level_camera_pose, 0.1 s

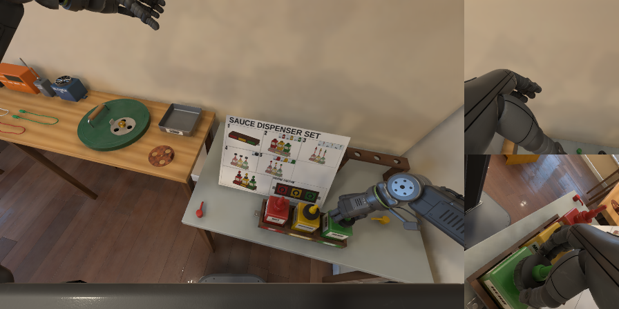R 346 615 190, 17 99 0, -99 17 -1, 42, tips 13 9 105, 19 63 105, 5 63 105, -8 36 47, -18 35 43. L -143 158 436, 81 58 7, 11 -2 -99, 81, tips 13 10 103, 18 -89 104, 3 -89 105, -11 -90 102, -24 -88 86. Base. Head 0 55. Camera 768, 0 82 57, 100 0 0
R586654297517599500401517499042t500500500i500500500m500500500r500500500l500500500 L464539359581558507511498401081t500500500i500500500m500500500r500500500l500500500 B500500500 E500500

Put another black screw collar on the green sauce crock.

R586654298517599498402517510027t501519497i499491499m500492498r500499501l501499500
